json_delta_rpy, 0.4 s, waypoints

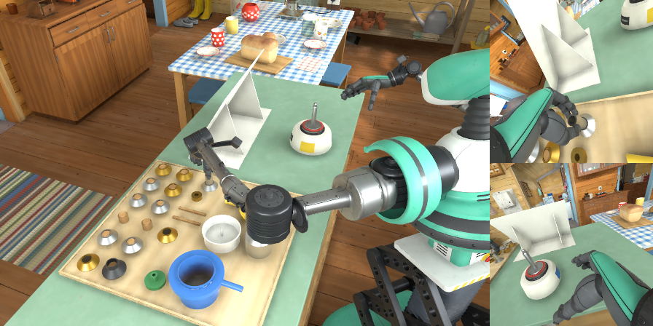R 612 -72 139, -28 71 -65, 92 39 4, 96, tips 15 -12 123, 21 106 124, 4 106 125, -13 107 122, -28 104 102. L 494 536 68, -1 0 -100, -96 26 1, 16, tips 15 -29 124, 24 -60 125, 6 -60 125, -10 -41 63, -21 -39 57. Base. Camera -422 748 858, 73 -27 -63, -35 -94 0

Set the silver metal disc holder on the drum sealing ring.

{"right": {"position": {"x": 0.0, "y": -0.1, "z": 0.0}, "thumb": {"thumb_x": -0.1, "thumb_y": 0.1, "thumb_z": 0.0}}, "left": {"position": {"x": 0.3, "y": 0.1, "z": 20.0}, "grip": 0.01, "thumb": {"thumb_x": 0.8, "thumb_y": -12.9, "thumb_z": -3.5}, "index": {"index_x": -1.8, "index_y": 8.3, "index_z": -2.2}, "middle": {"middle_x": -0.5, "middle_y": 6.6, "middle_z": -2.6}, "ring": {"ring_x": 0.0, "ring_y": 0.0, "ring_z": -3.6}, "little": {"little_x": 0.3, "little_y": -0.5, "little_z": -3.6}}, "base": {"forward": -0.2, "left": -0.1, "turn_left": 0.0}}
